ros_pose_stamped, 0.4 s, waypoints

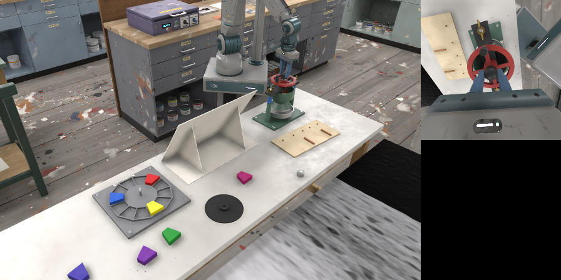R 307 291 243, 0 -1 -100, -77 -64 1, 29. Base. Camera 1891 158 952, -81 -12 -58, -14 99 0
pose: {position: {x: 0.3065, y: 0.2914, z: 0.2433}, orientation: {x: 0.907, y: -0.422, z: 0.002, w: 0.004}}
gripper: {position: 0.0295}
base: {forward: 0.0000, left: 0.0000, turn_left: 0.000}

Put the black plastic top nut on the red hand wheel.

pose: {position: {x: 0.3073, y: 0.2915, z: 0.2433}, orientation: {x: 0.769, y: -0.639, z: 0.004, w: 0.001}}
gripper: {position: 0.0196}
